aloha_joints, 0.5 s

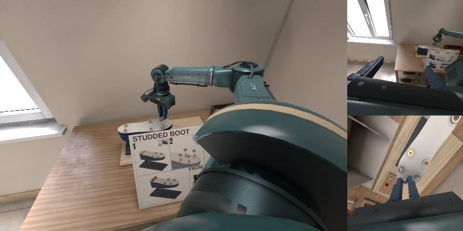R joints 83 77 -89 91 -92 83 -76, 435 -471 215, 0 0 -100, 100 1 0, 15. L joints 5 77 68 124 -52 91 -2, 267 311 600, 64 -62 -45, -74 -66 -13, 110. Torso joints 492. Base. Head -54 38. Camera 80 -70 632, 46 -64 -62, -81 -59 0
[0.093, 1.350, 1.190, 2.167, -0.909, 1.594, -0.031, 1.00, 1.447, 1.339, -1.559, 1.587, -1.599, 1.457, -1.333, 0.14, 0.492, 0.000, 0.000, 0.000, -0.943, 0.663]

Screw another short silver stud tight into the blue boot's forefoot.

[0.094, 1.351, 1.190, 2.167, -0.908, 1.594, -0.030, 1.00, 1.467, 1.207, -1.573, 1.590, -1.602, 1.462, -1.946, 0.00, 0.491, 0.000, 0.000, 0.000, -0.943, 0.663]
